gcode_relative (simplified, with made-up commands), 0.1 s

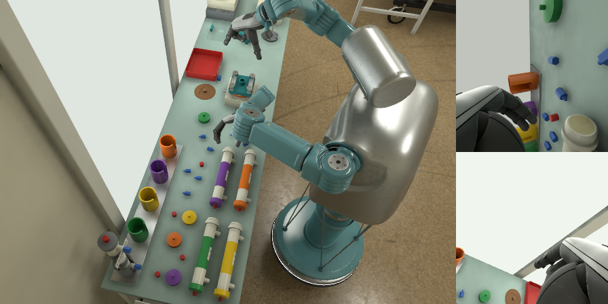R 494 56 501, 0 0 -100, 100 0 0, 72, tips 15 -12 123, 16 105 124, 6 44 74. L 487 127 91, -27 72 -64, -94 -35 0, 60, tips 15 -9 124, 21 -84 125, 4 -85 125. Base. Camera 83 838 1254, 27 -48 -83, -85 -53 3

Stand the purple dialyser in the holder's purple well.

T2 G91 G1 X0.0 Y0.8 Z-3.6 A0.0 B0.0 C0.0 S60.7
